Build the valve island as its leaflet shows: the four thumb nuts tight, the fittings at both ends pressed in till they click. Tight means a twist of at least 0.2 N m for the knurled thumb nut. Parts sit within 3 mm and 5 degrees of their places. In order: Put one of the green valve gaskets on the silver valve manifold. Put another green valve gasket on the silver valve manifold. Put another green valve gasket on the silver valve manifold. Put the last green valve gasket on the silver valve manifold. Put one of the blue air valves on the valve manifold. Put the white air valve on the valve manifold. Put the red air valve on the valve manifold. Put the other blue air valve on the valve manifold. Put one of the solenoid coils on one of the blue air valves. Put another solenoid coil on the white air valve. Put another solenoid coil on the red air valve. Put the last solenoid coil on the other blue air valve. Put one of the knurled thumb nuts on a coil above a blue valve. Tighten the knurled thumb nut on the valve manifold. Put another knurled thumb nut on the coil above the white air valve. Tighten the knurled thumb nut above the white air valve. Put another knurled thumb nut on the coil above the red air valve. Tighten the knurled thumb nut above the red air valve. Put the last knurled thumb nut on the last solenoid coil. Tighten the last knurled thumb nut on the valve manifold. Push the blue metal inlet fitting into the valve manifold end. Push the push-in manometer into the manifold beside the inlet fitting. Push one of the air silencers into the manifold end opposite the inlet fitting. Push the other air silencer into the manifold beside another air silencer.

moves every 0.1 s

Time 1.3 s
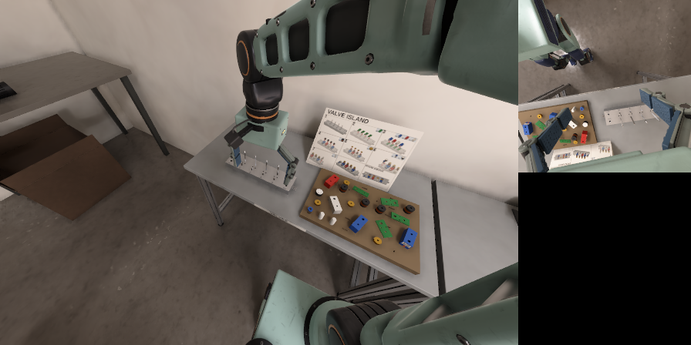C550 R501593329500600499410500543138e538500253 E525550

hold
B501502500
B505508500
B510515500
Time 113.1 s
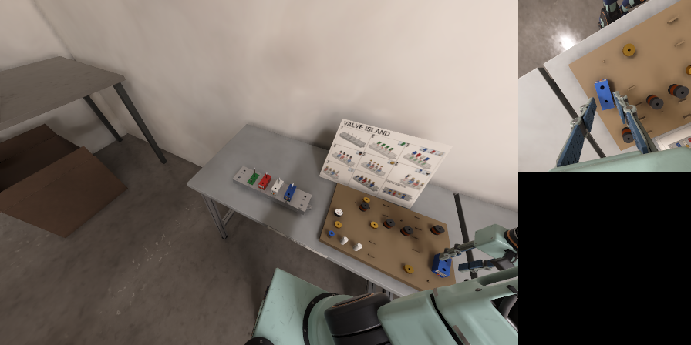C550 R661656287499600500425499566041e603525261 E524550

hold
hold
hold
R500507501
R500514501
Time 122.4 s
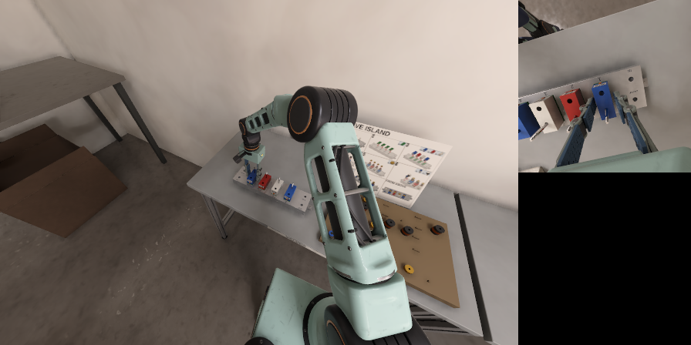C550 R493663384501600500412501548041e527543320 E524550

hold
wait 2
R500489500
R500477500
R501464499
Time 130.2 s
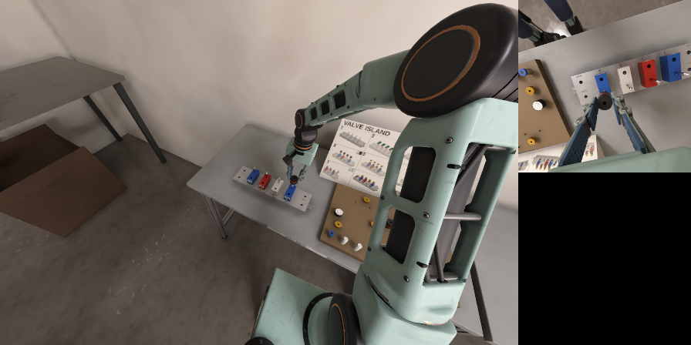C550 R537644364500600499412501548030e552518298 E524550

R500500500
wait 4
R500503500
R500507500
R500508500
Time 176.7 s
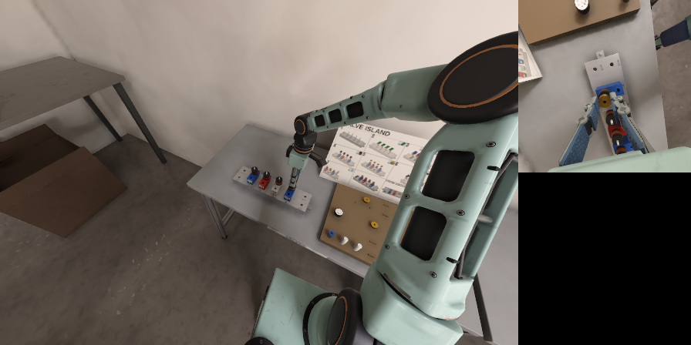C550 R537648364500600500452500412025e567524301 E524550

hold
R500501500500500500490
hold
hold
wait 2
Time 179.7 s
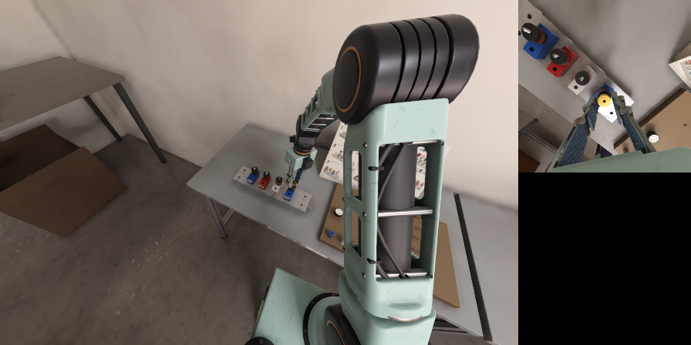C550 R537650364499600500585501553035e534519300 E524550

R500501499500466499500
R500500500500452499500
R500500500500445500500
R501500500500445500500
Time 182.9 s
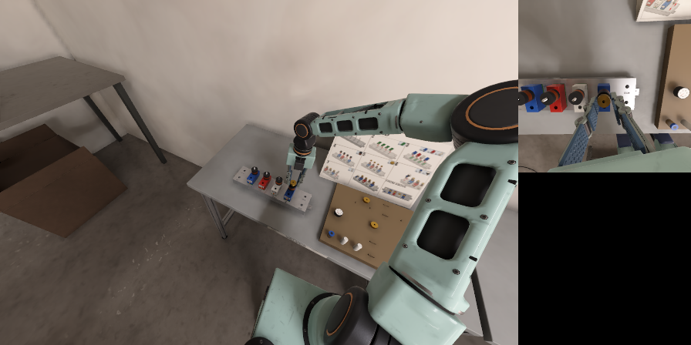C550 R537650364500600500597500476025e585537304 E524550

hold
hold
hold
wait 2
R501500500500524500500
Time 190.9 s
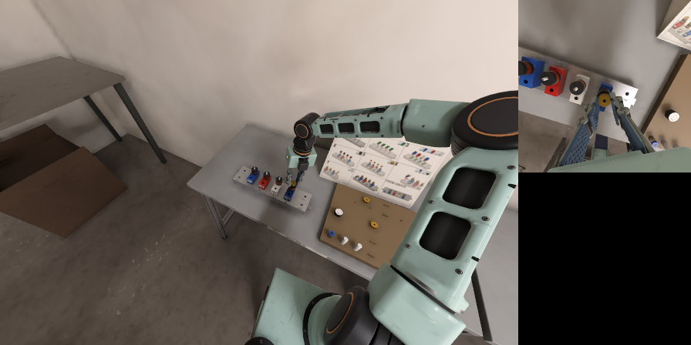C550 R537650364499600499600501501024e588540304 E524550

R501500501500556500500
R501500501500556499500e483485498
R502500501500556499500
R502500500500556499500
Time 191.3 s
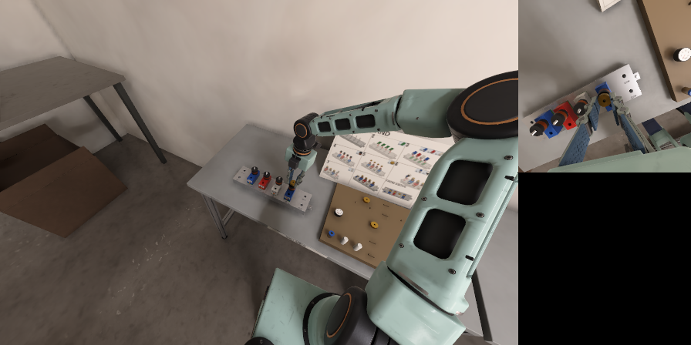C550 R537650364499600499576500435024e581533303 E524550

R502500500500557499500
R502500500500555500500
R502500500500555500500
R502500499499557499500
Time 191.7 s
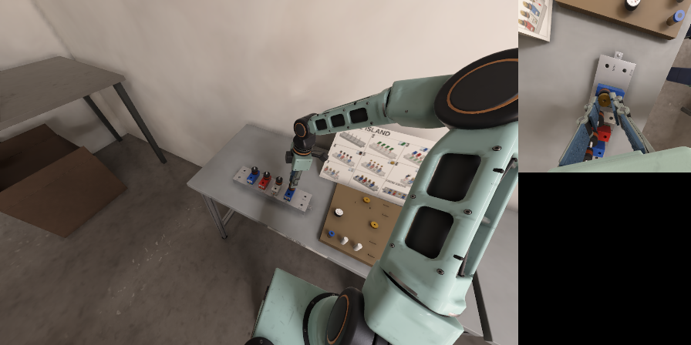C550 R537650364499600500503500400024e572527302 E524550

R502499499499556499500e482491499
R502499499499556500500
R502499498500556500500
R502499498499557500500
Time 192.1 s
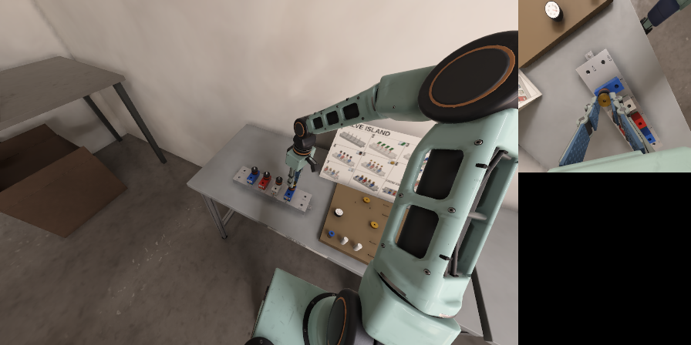C550 R537650364499600500422500438024e564523302 E524550

R502499498499556500500
R501499498499556500500
R501499498499556500500
R501499498499556500500
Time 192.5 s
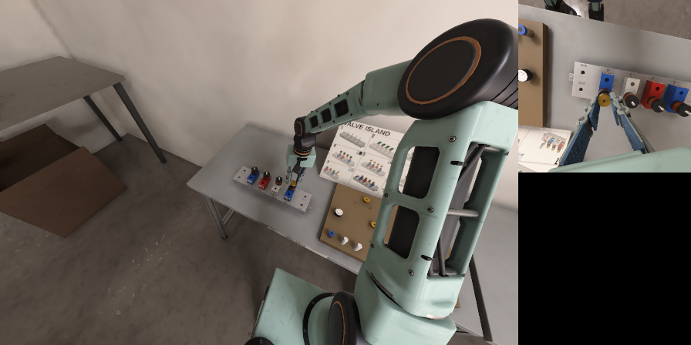C550 R537650364499600500400499505024e556521301 E524550

R501499498499556500500
R500499498499556500500e485497499
R500499498499556500500
R500499498499556500500
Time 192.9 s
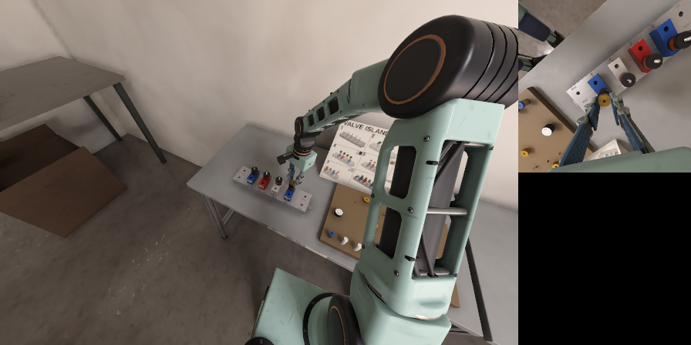C550 R537650364500600500437500577024e548520301 E524550

R499499498500555500500
R499499498500555500500
R499499499500556500500
R499499499500555500500
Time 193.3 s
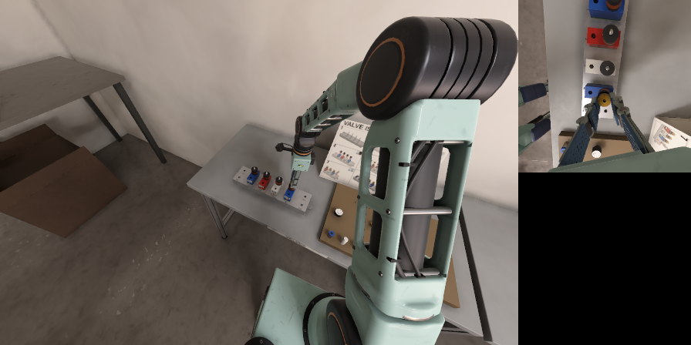C550 R537650364500600500524500597024e541519301 E524550

R499499499500556500500
R499499499500553500500
R499499500500540500500
R500499500500525500515
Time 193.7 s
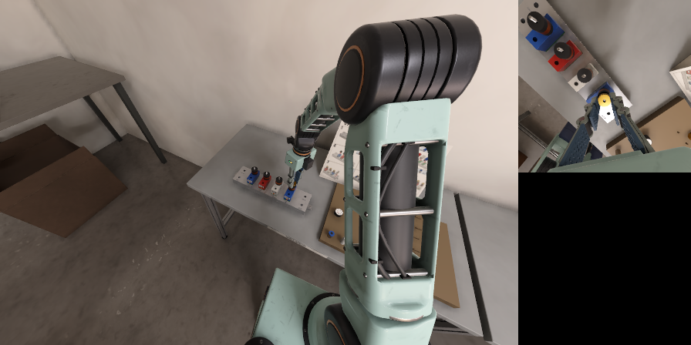C550 R537650364500600500583500555024e534519300 E524550

R500499500500505500510
R500499500500485500500e509499500
R500500500500466500500
R501500500500452500500
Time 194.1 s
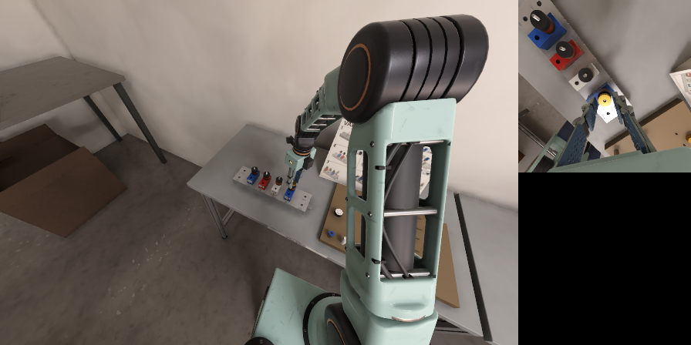C550 R537650364500600500573500568035e536519300 E524550

R500500500500445500500
R500500500500445500500
R500500500500444500500
R500500500499446500500
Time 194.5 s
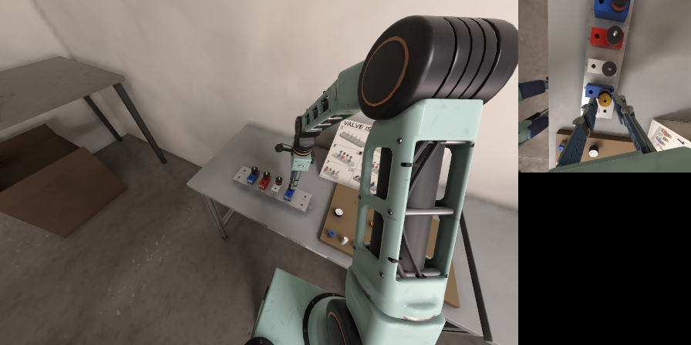C550 R537650364500600500498500600035e543519300 E524550

R500500500499445500500
R501500500500445500500
R501500500500445500500e521502501
R500500500500445500500
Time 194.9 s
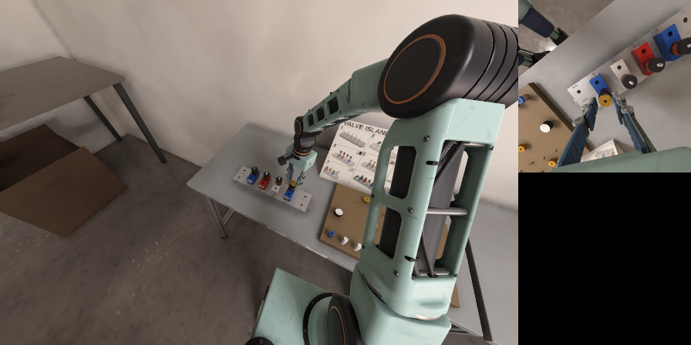C550 R537650364500600499425501566035e551520301 E524550

R500500501500445500500
R500500500500444500500
R500500500500445500500
R500501499500445500500
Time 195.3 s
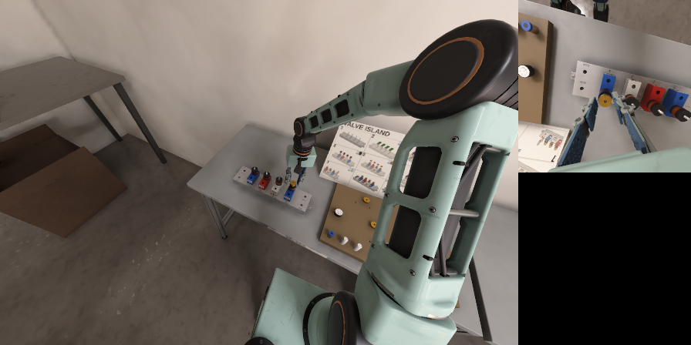C550 R537650364500600500401500489035e558522302 E524550

R500500500500445500500
R500500500500446500500
R500500500500445500500e522510502
R500500500499444500500
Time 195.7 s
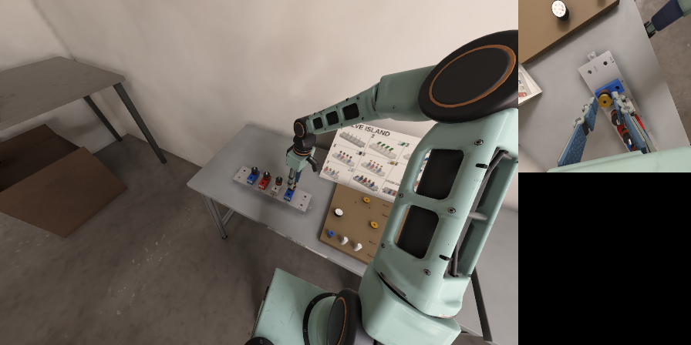C550 R537650364500600500441500419035e567524302 E524550

R500500500500445500500
R500501500500444500500
R500500500500444500500
R500500501500444500500
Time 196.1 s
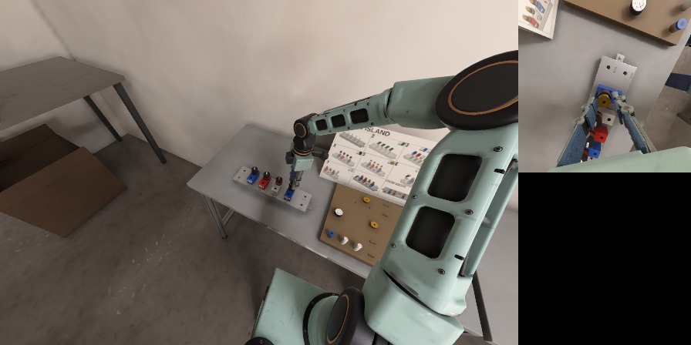C550 R537650364500600499520500402035e575529303 E524550

R500500500500445500500e520514502
R500500500500446500500
R501501500500445500500
R500501500500449500500
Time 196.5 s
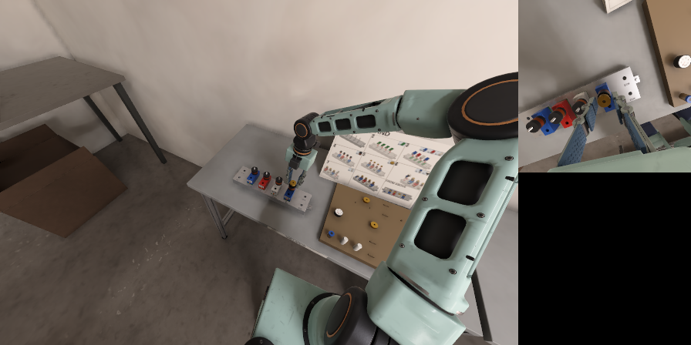C550 R537650364500600499586500449035e583535304 E524550

R500500500500468500500
R500500500
hold
R499500500500500500482
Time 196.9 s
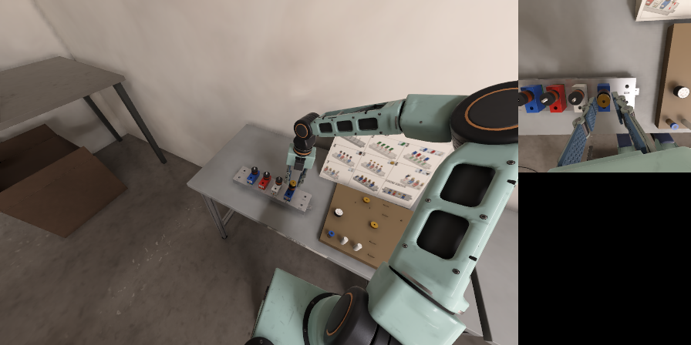C550 R537650364500600499597500475035e585537304 E524550

hold
hold
hold
hold
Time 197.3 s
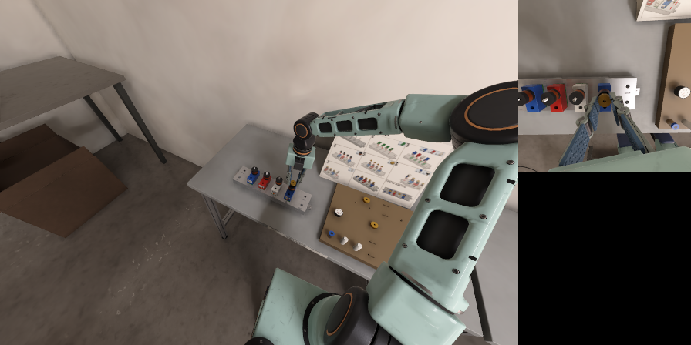C550 R537650364500600499597500476025e585537304 E524550

hold
hold
hold
R501500500500523500500e496495499
R501500500500546500500
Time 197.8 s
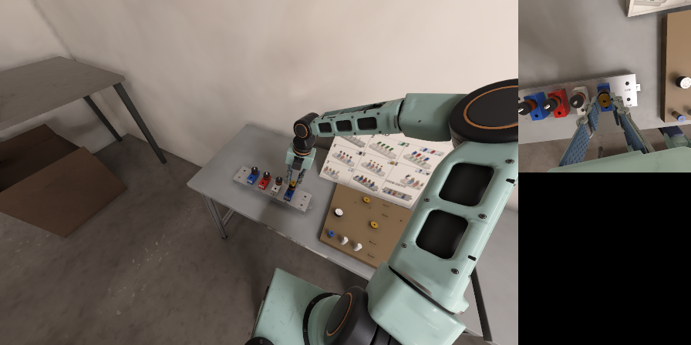C550 R537650364500600499589500454024e584537304 E524550

R501500500500556500500
R501500500500556500500
R501500499500556500500
R501500499500557500500e482488498
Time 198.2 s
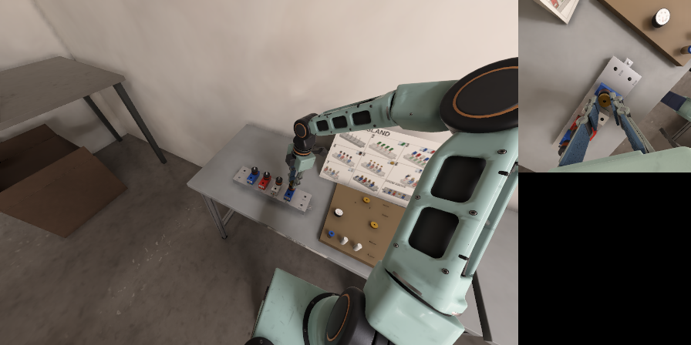C550 R537650364499600500526500403024e577530303 E524550

R501500499500557500500
R501500499500555500500
R501500499499556500500
R501500499499556500500
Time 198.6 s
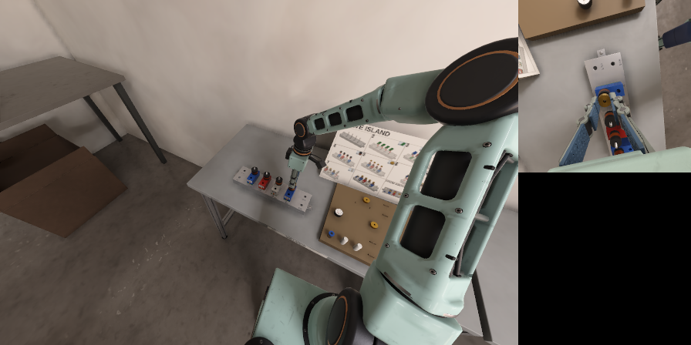C550 R537650364499600500446500416025e569525302 E524550

R501500499499556499500
R501500499499556499500
R501500499499555500500e484494499
R501500499500555500500
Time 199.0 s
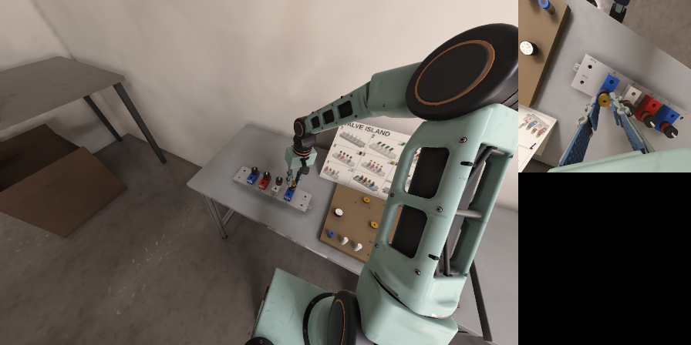C550 R537650364500600500404500472025e560522302 E524550

R501500499500556500500
R501500499500556500500
R501500499499555500500
R501500499499555500500
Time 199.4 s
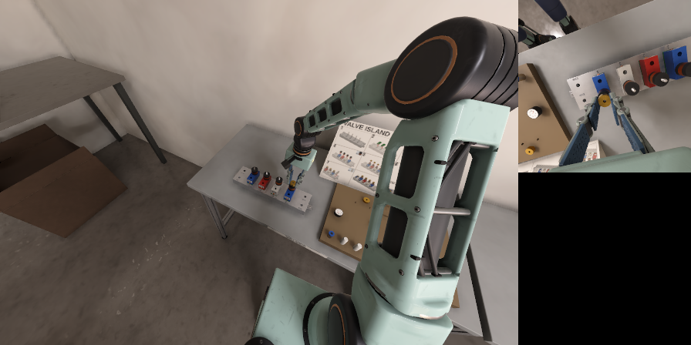C550 R537650364500600499421500562024e552520301 E524550

R500500499500556500500
R500499499500555500500e485498498
R500499499500555500500
R500499499500555500500
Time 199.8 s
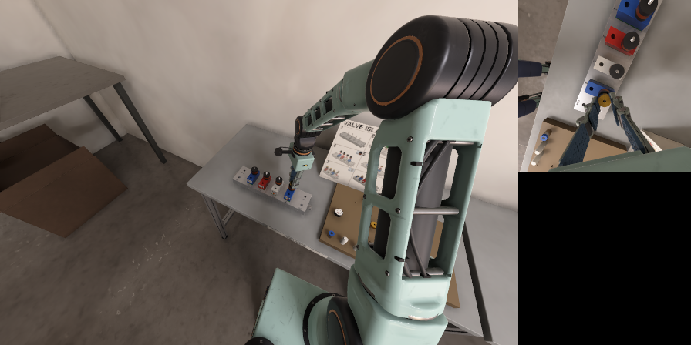C550 R537650364500600500482500598024e545519301 E524550

R500499499500556500500
R500499499500555500500
R500499499500556500500
R500499499499553500500
